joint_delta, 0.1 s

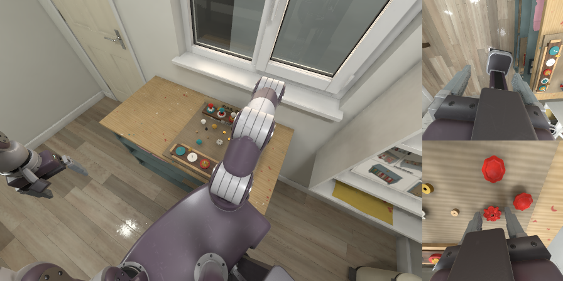R joints 69 48 34 94 3 5 -12, 183 -503 45, 0 0 -100, -86 -51 0, 52. L joints -2 13 2 109 0 56 2, 415 176 395, 0 0 -100, 0 -100 0, 94. Torso joints 798. Base. Head -43 57. Camera -7 -50 881, 40 -36 -84, -68 -73 0

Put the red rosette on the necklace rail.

R500509502493503494496500 L501500500500500500500500 B500500500
